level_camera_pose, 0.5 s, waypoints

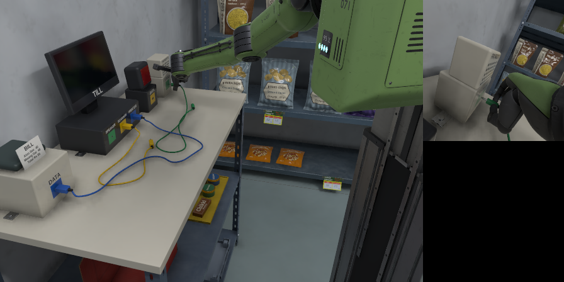R -139 507 1334, -19 92 35, 15 -33 93, 0, tips 18 37 106, 19 57 108, 7 45 63, -10 43 56. Base. Camera 539, 0 49 87, 100 0 0
R465627583481592535515467593000t500500500i500500500m500500500r500500500 B500500500

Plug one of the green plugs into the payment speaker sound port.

R463627584481593532515471594000t504527479i507472476m500499501r500499500
